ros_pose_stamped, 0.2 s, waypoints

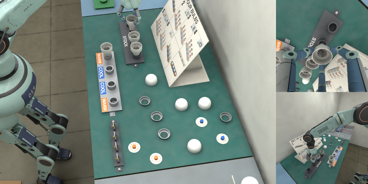R 450 433 119, 0 -1 -100, 95 30 0, 50, tips 0 -33 146, 29 17 146, -28 16 146. Base. Camera 710 -908 1265, -11 61 -78, 99 15 -2
pose: {position: {x: 0.4501, y: 0.4333, z: 0.1185}, orientation: {x: 0.592, y: 0.806, z: -0.002, w: 0.002}}
gripper: {position: 0.0497}
thumb: {thumb_x: 0.0000, thumb_y: -0.0328, thumb_z: 0.1460}
index: {index_x: 0.0287, index_y: 0.0167, index_z: 0.1461}
middle: {middle_x: -0.0283, middle_y: 0.0161, middle_z: 0.1458}
base: {forward: 0.0000, left: 0.0000, turn_left: 0.000}

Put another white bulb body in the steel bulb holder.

pose: {position: {x: 0.4446, y: 0.4118, z: 0.1575}, orientation: {x: 0.592, y: 0.806, z: 0.002, w: 0.001}}
gripper: {position: 0.0351}
thumb: {thumb_x: 0.0000, thumb_y: -0.0254, thumb_z: 0.1438}
index: {index_x: 0.0186, index_y: 0.0111, index_z: 0.1427}
middle: {middle_x: -0.0182, middle_y: 0.0107, middle_z: 0.1426}
